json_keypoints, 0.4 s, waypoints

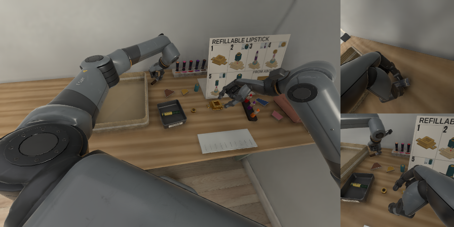R 489 -65 151, -35 46 -82, 89 45 -13, 17, tips 17 23 124, 26 69 125, 6 44 75, -13 41 66. L 687 341 16, 10 1 -99, 4 -100 -1, 3, tips 15 -31 123, 24 -57 124, 6 -44 70, -13 -40 62. Base. Head 22 54. Camera 118 27 492, 55 22 -81, 37 -93 0
{"right": {"points": [530.9, -119.2, 249.6, 472.6, -72.9, 153.6, 505.6, -56.3, 148.8], "thumb": [16.6, 22.7, 123.9], "index": [25.6, 69.4, 124.9], "middle": [5.6, 43.5, 74.5], "ring": [-13.1, 40.6, 66.4]}, "left": {"points": [674.6, 338.9, 135.8, 687.1, 329.2, 16.3, 686.2, 352.1, 16.5], "thumb": [15.0, -31.1, 122.9], "index": [24.4, -57.4, 124.4], "middle": [5.6, -43.8, 70.4], "ring": [-13.2, -40.4, 62.3]}, "base": [0.0, 0.0, 0.000], "head": [0.377, 0.943]}

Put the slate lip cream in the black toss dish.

{"right": {"points": [531.1, -119.0, 249.6, 472.7, -72.8, 153.7, 506.0, -56.1, 148.8], "thumb": [16.4, 23.3, 123.9], "index": [25.9, 69.4, 124.9], "middle": [5.6, 43.7, 74.0], "ring": [-13.3, 40.6, 66.5]}, "left": {"points": [664.7, 328.9, 166.5, 676.5, 320.9, 46.9, 676.5, 340.9, 47.2], "thumb": [19.7, -45.3, 118.9], "index": [23.4, -44.5, 119.5], "middle": [5.6, -43.9, 65.6], "ring": [-13.2, -40.4, 57.9]}, "head": [0.378, 0.943]}
